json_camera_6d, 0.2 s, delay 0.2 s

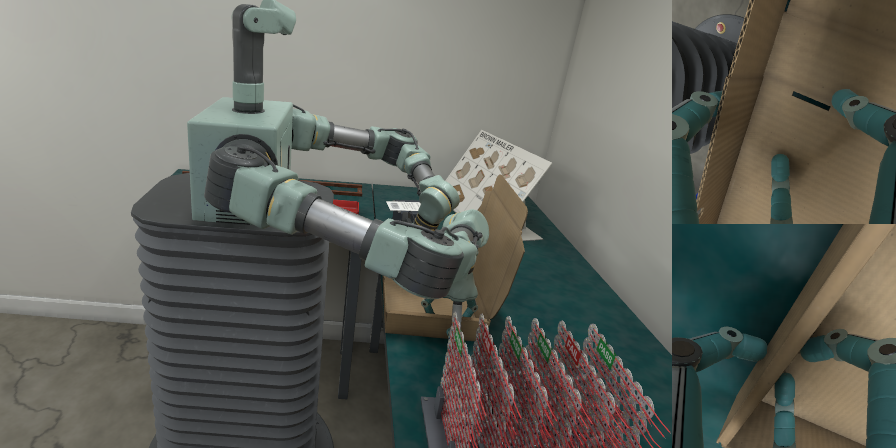R 251 235 1104, -7 94 34, 6 -34 94, 30, tips 0 -24 133, 20 12 133, -19 12 132. L 169 125 1315, -34 77 53, 68 -19 71, 81, tips 0 53 147, 44 -27 147, -33 -23 146. Base. Camera 661, 7 -91 -41
{"right": {"position": [0.251, 0.235, 1.104], "rotation": [-0.996, -0.089, 0.030, 0.059, -0.341, 0.938], "gripper": 0.030, "thumb": [0.000, -0.024, 0.133], "index": [0.020, 0.012, 0.133], "middle": [-0.019, 0.012, 0.132]}, "left": {"position": [0.169, 0.125, 1.315], "rotation": [-0.647, -0.604, 0.464, 0.682, -0.187, 0.707], "gripper": 0.081, "thumb": [0.000, 0.053, 0.147], "index": [0.044, -0.027, 0.147], "middle": [-0.033, -0.023, 0.146]}, "base": [0.000, 0.000, 0.000]}

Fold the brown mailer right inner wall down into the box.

{"right": {"position": [0.260, 0.245, 1.105], "rotation": [-0.996, -0.087, 0.033, 0.057, -0.286, 0.957], "gripper": 0.021, "thumb": [0.000, -0.026, 0.133], "index": [0.012, 0.007, 0.132], "middle": [-0.013, 0.008, 0.132]}, "left": {"position": [0.169, 0.130, 1.319], "rotation": [-0.646, -0.613, 0.456, 0.684, -0.197, 0.703], "gripper": 0.094, "thumb": [0.000, 0.053, 0.147], "index": [0.038, -0.022, 0.147], "middle": [-0.062, -0.030, 0.146]}, "base": [0.000, 0.000, 0.000]}
